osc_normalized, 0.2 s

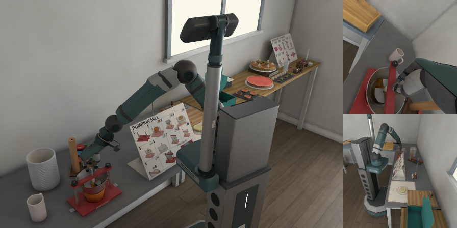R 209 576 160, 5 -1 -100, 21 98 0, 0, tips 15 37 124, 17 55 125, 7 44 69. Base. Camera -878 866 1039, 74 -47 -48, -53 -85 2

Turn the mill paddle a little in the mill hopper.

[0.005, 0.002, -0.004, 0.054, 0.154, -0.222, 0.99, 0.000, 0.000, 0.000, 0.000, 0.000, 0.000, 0.000, 0.001, -0.017, 0.000, 0.000, 0.000]
